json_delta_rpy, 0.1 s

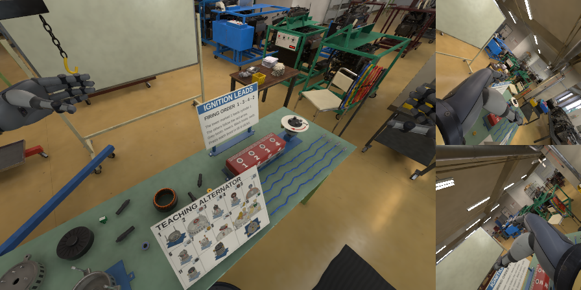R 419 -406 1401, 77 63 6, 60 -76 25, 96, tips 15 -12 123, 21 106 124, 4 106 125, -13 107 122, -28 104 102. L 467 276 1423, 21 -97 -9, -98 -21 -3, 96, tips 15 12 123, 21 -106 124, 4 -106 125, -13 -107 122, -28 -104 102. Base. Camera 130 -3 1604, 70 -2 -72, -3 -100 0

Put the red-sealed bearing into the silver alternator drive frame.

{"left": {"position": {"x": 0.0, "y": 0.3, "z": -0.2}}, "base": {"forward": 4.8, "left": 0.1, "turn_left": 3.3}}
